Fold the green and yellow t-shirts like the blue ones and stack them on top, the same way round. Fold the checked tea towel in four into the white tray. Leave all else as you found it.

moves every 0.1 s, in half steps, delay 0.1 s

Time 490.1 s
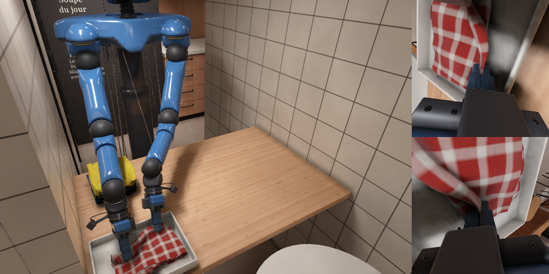C531 R437703383521584449548446431007e393637485 L458702411512580441455557569004e457643524

R497504506501500501500
R496504507503500503500
R494504511
R493506513504500501500
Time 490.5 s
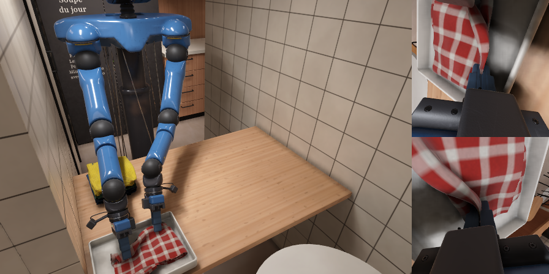C531 R436703385520584450548447430007e392639486 L458702411512580441455557569004e457643524

R491506514
R490506513504502501500
R490506513504502501500
R491506511504502501500
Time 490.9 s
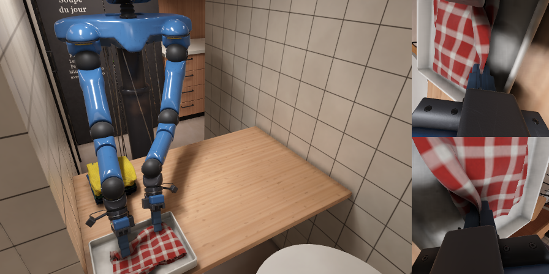C531 R434703387519585452548449429007e391641488 L458702411512580441455557569004e457643524

R493506510
R497506506503500500500
hold
hold
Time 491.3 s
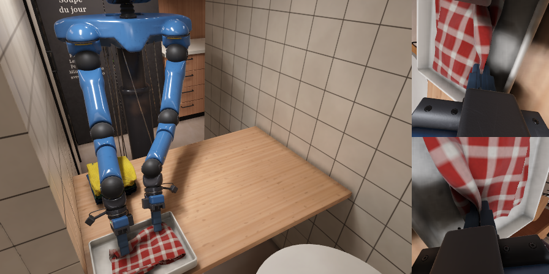C531 R433703388519586453548450428007e391642489 L458702411512580441455557569004e457643524

R497502503
R497498503
R499492501
R499488501
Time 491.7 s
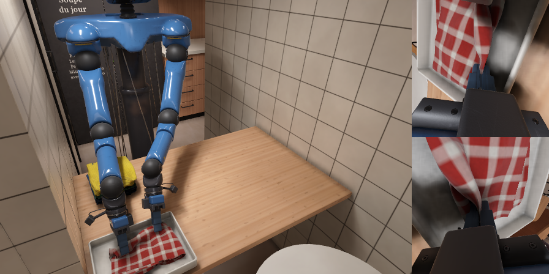C531 R433702388518586453548450428007e391643489 L458702411512580441455557569004e457643524

R499482504
R498480507500502500500
R498478510
R498480513
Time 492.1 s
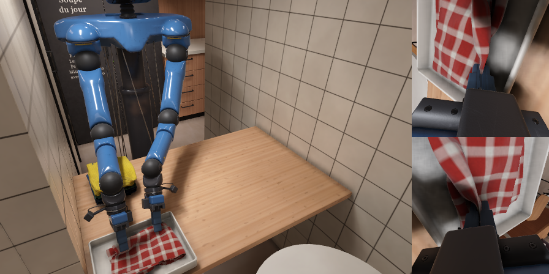C531 R433698390518586453547450427007e390645491 L458702411512580441455557569004e457643524

R497482511501502499500
R498486507
R499494504
hold
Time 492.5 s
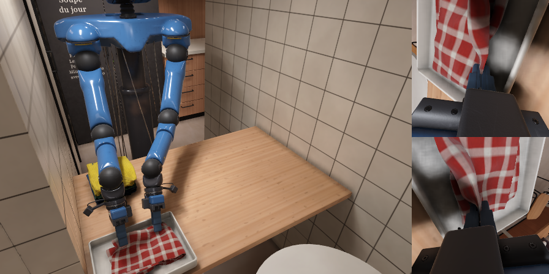C531 R432695392518586453546450426007e390647492 L458702411512580441455557569004e457643524

hold
hold
R500504500
R497508500501500504500
R496514501503502506500
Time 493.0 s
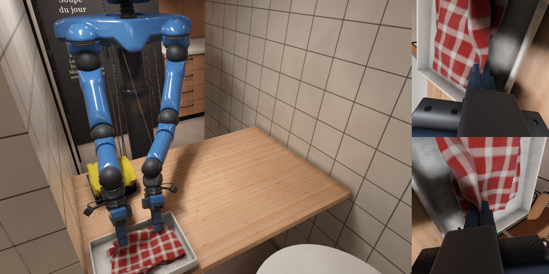C531 R432697392517587454547452426007e390646492 L458702411512580441455557569004e457643524

R494518503503502506500
R494520503503500506500
R497516500503500503500
R499514501501500501500
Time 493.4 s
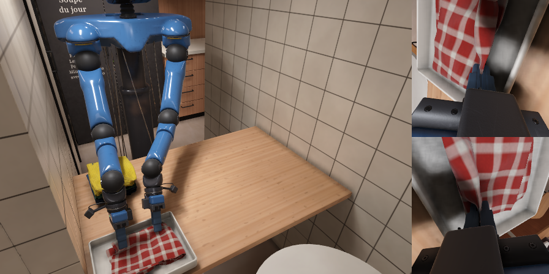C531 R431701392514589456548455425007e390645491 L458702411512580441455557569004e457643524

R499512499
R500512500
R499510499
R500510500
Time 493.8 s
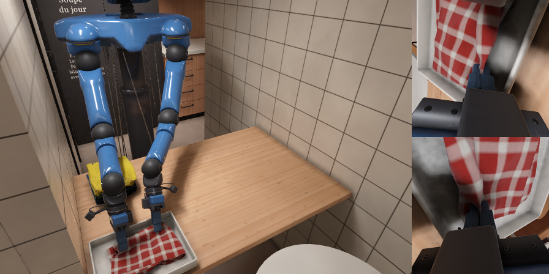C531 R431703392513589455548455425007e391645491 L458702411512580441455557569004e457643524

R500508500
R500504500
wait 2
R496504501501502501500
R494504503
R491504505504504501500
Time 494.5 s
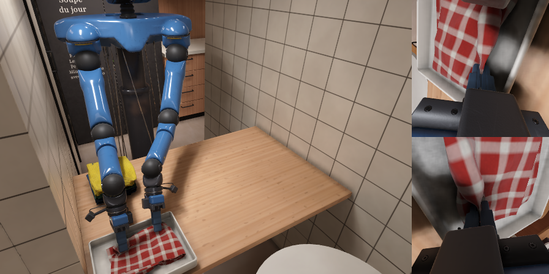C531 R430703392513589455548455425007e391645491 L458702411512580441455557569004e457643524

R489504508504506501500
R486504508504506501500
R486504508506504503500
R487504507
